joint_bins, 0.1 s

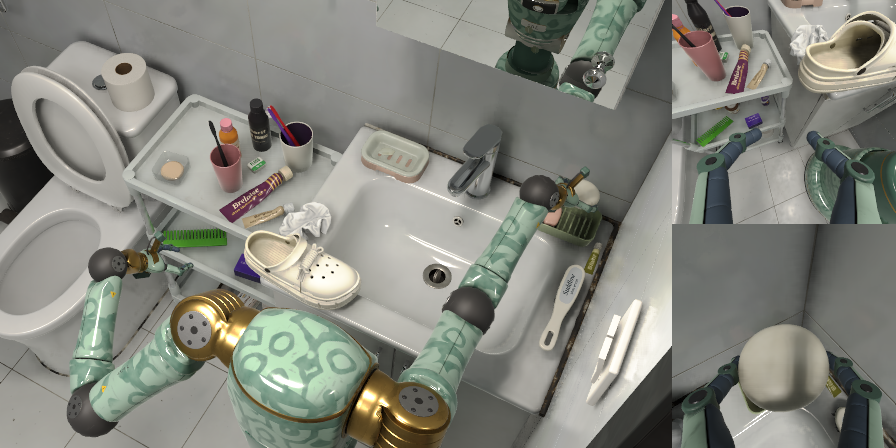R joints 68 -2 11 47 -31 -61 114, 659 -253 973, 69 -39 -61, -49 -87 0, 59, tips 0 -36 97, 0 34 97. L joints -45 28 62 123 -87 69 -139, 215 388 898, 71 -29 -64, -37 -93 1, 35, tips 0 23 97, 0 -23 97. Torso joints 357. Camera -306 -256 2164, 48 27 -83, 47 -88 -2

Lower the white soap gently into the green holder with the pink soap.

128 128 128 128 128 128 128 135 128 128 128 128 128 128 128 128 128 128 128 128 128 110 128 128 128 128 128 128 128
